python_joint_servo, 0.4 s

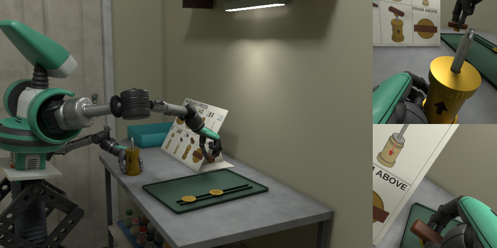R joints 119 54 -123 88 -111 53 -118, 631 -334 944, 1 -1 -100, 95 -30 1, 15, tips 14 31 124, 24 62 125, 7 61 125, -10 40 59, -21 39 54. L joints 22 25 -49 122 26 -53 64, 384 -110 866, -14 -72 -68, -98 20 -1, 39, tips 12 -10 124, 15 -83 125, 6 -45 63, -10 -43 56, -22 -42 50. Torso joints 239. Base. Camera -368 -1594 1424, 56 80 -21, 82 -57 0
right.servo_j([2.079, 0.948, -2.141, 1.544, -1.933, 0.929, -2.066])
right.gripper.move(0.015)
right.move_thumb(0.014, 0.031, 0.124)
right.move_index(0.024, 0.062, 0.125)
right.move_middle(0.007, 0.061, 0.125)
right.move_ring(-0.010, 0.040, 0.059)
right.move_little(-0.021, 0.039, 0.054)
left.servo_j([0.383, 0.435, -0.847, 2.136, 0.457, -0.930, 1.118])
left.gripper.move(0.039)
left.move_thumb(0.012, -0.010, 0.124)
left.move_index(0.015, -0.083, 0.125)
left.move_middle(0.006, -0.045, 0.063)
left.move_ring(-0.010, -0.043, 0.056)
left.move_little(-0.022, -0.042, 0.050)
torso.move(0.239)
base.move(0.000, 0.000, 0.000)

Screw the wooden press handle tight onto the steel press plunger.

right.servo_j([2.219, 1.104, -2.122, 1.888, -1.907, 0.987, -2.189])
right.gripper.move(0.000)
right.move_thumb(0.018, 0.058, 0.113)
right.move_index(0.022, 0.048, 0.120)
right.move_middle(0.005, 0.049, 0.119)
right.move_ring(-0.010, 0.041, 0.057)
right.move_little(-0.021, 0.041, 0.052)
left.servo_j([0.383, 0.435, -0.847, 2.140, 0.454, -0.931, 1.118])
left.gripper.move(0.024)
left.move_thumb(0.013, -0.034, 0.121)
left.move_index(0.017, -0.059, 0.122)
left.move_middle(0.006, -0.046, 0.063)
left.move_little(-0.022, -0.041, 0.051)
torso.move(0.238)
